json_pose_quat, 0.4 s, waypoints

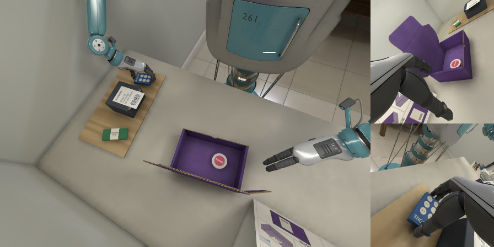R 281 -431 40, 0 2 -100, -18 98 2, 79, tips 15 -3 125, 21 95 127, 4 87 125. L 483 168 155, 11 -14 -98, -60 78 -18, 96, tips 15 12 123, 21 -106 124, 4 -106 126. Base. Camera 641 -24 657, -31 -22 -93, -35 93 -10
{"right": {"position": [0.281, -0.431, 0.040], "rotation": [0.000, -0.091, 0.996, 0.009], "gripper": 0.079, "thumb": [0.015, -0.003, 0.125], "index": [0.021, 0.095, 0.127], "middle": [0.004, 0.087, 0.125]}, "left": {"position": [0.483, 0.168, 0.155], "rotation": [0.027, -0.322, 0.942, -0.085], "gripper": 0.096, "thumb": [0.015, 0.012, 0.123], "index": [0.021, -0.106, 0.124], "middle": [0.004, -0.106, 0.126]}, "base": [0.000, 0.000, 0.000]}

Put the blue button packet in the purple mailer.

{"right": {"position": [0.294, -0.412, 0.113], "rotation": [-0.001, -0.083, 0.996, 0.013], "gripper": 0.065, "thumb": [0.015, 0.003, 0.126], "middle": [0.004, 0.079, 0.124]}}
